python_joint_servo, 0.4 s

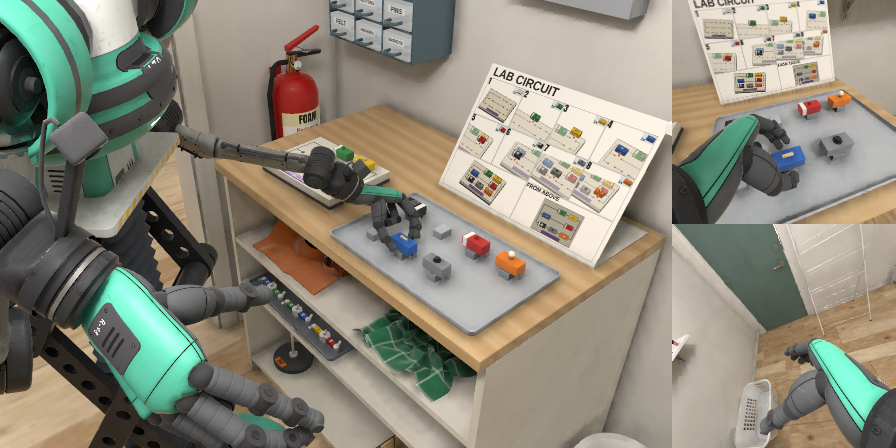R joints -8 17 57 140 48 -91 69, 347 -446 424, 71 49 -51, 43 -87 -23, 96, tips 15 -12 123, 21 106 124, 4 106 125, -13 107 122, -28 104 102. L joints -17 12 -3 100 -11 -37 73, 438 255 44, 40 -34 -85, -70 -71 -4, 43, tips 15 -18 124, 24 -76 125, 6 -75 125, -10 -40 66, -21 -39 60. Torso joints 406. Base. Camera 434 -776 766, -10 83 -56, 99 11 -2
right.servo_j([-0.134, 0.292, 0.995, 2.439, 0.842, -1.589, 1.203])
right.gripper.move(0.096)
right.move_thumb(0.015, -0.012, 0.123)
right.move_index(0.021, 0.106, 0.124)
right.move_middle(0.004, 0.106, 0.125)
right.move_ring(-0.013, 0.107, 0.122)
right.move_little(-0.028, 0.104, 0.102)
left.servo_j([-0.289, 0.212, -0.057, 1.753, -0.197, -0.638, 1.281])
left.gripper.move(0.043)
left.move_thumb(0.015, -0.018, 0.124)
left.move_index(0.024, -0.076, 0.125)
left.move_middle(0.006, -0.075, 0.125)
left.move_ring(-0.010, -0.040, 0.066)
left.move_little(-0.021, -0.039, 0.060)
torso.move(0.406)
base.move(0.000, 0.000, 0.000)

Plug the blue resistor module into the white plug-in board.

left.gripper.move(0.007)
left.move_thumb(0.015, -0.036, 0.124)
left.move_index(0.024, -0.060, 0.125)
left.move_middle(0.006, -0.060, 0.126)
left.move_ring(-0.010, -0.040, 0.067)
base.move(0.000, 0.000, -0.001)
